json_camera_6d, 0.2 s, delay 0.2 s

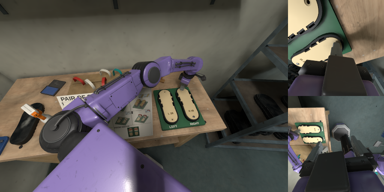R 422 41 215, 0 57 82, 30 78 -54, 94. L 271 -55 757, 0 57 82, 53 -70 48, 0. Base. Head 34 55. Camera 650, 0 -57 -82
{"right": {"position": [0.422, 0.041, 0.215], "rotation": [0.953, -0.246, 0.175, 0.302, 0.785, -0.541], "gripper": 0.094}, "left": {"position": [0.271, -0.055, 0.757], "rotation": [-0.849, -0.434, 0.302, 0.529, -0.697, 0.484], "gripper": 0.000}, "base": [0.000, 0.000, 0.000], "head": [0.594, 0.965]}

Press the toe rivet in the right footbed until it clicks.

{"right": {"position": [0.422, 0.041, 0.215], "rotation": [0.953, -0.246, 0.175, 0.302, 0.785, -0.541], "gripper": 0.094}, "left": {"position": [0.271, -0.047, 0.768], "rotation": [-0.849, -0.434, 0.302, 0.529, -0.697, 0.484], "gripper": 0.001}, "base": [0.000, 0.000, 0.000], "head": [0.593, 0.963]}
